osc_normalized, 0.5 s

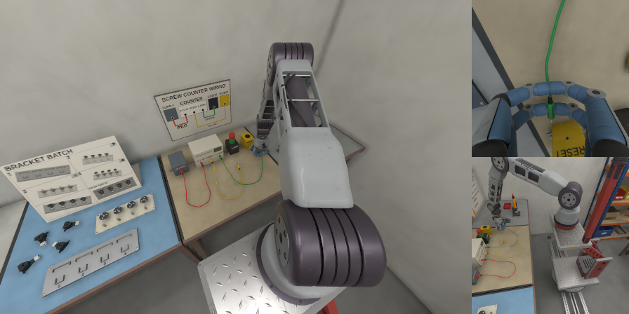R 719 -278 34, 0 0 -100, 26 97 0, 0, tips 18 -5 129, 18 3 129, -18 11 129, -18 -11 129. Base. Head -27 49. Camera 188 155 772, 59 -30 -75, -45 -89 0

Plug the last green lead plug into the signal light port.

[0.119, 0.598, 0.069, 0.001, 0.004, 0.242, 1.00, 0.000, 0.000, 0.009, 0.000, 0.000, 0.000, 0.000, 0.000, 0.000, 0.000, 0.000, 0.000, 0.000, 0.000, 0.000, 0.000, 0.000]
